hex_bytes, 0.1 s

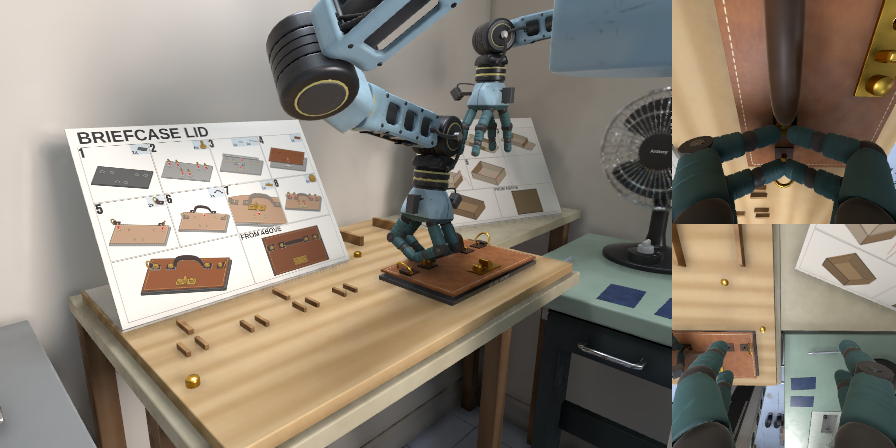R 319 96 994, -1 100 -1, 74 1 67, 112, tips 19 -66 131, 19 66 131, -19 66 131, -19 -66 131. L 142 272 746, -11 99 -10, 66 0 -75, 4, tips 19 10 109, 19 -11 109, -19 -6 108, -19 7 108. Base. Camera 314, 0 26 97, 100 1 0

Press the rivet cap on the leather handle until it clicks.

80080080080080080000080080080080080080080080080080080080080080181C800800800FFF800800800800800800800800800800800800800800800
